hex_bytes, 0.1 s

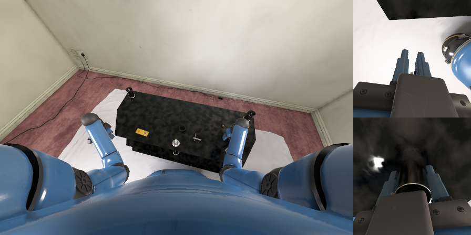R 391 847 334, 0 100 0, 100 0 1, 50. L -451 755 311, 0 100 0, 88 0 -47, 16. Base. Head 0 58. Camera 1318, 0 85 52, 100 0 0

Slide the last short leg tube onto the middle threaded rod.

80474C78A8008008008CA800800800800800800D46800800800800800
